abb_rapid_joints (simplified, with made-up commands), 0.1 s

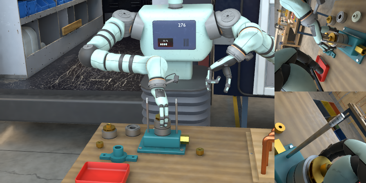R joints 73 32 -72 99 66 -89 96, 504 1 104, 0 -3 -100, 96 26 0, 55, tips 12 6 105, 18 74 106, 3 74 106. L joints 52 52 -23 97 116 -92 -34, 533 191 237, 42 -3 -91, 8 100 0, 26, tips 13 -13 104, 13 -65 105, 5 -37 62. Torso joints 300. Base. Camera 1831 192 673, -93 -19 -32, -19 98 -4
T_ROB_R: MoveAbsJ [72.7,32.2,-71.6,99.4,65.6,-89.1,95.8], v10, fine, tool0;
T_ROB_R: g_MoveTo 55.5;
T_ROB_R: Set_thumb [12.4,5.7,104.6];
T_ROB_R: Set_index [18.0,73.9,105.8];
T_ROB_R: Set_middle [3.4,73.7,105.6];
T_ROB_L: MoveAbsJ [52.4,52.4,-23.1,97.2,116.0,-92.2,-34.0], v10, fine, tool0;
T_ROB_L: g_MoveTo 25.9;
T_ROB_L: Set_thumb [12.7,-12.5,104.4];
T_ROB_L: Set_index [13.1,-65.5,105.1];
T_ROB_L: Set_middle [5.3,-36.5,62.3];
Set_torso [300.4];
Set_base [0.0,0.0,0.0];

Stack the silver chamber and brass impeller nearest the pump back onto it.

T_ROB_R: MoveAbsJ [73.2,32.5,-71.3,99.9,66.6,-89.9,96.1], v20, fine, tool0;
T_ROB_R: g_MoveTo 57.6;
T_ROB_R: Set_thumb [12.4,4.3,104.6];
T_ROB_R: Set_index [18.0,75.2,105.7];
T_ROB_R: Set_middle [3.4,76.2,105.6];
T_ROB_L: g_MoveTo 25.8;
T_ROB_L: Set_thumb [12.8,-12.2,104.4];
T_ROB_L: Set_index [13.2,-65.3,105.1];
T_ROB_L: Set_middle [5.0,-36.5,62.6];
Set_base [0.2,0.1,0.0];
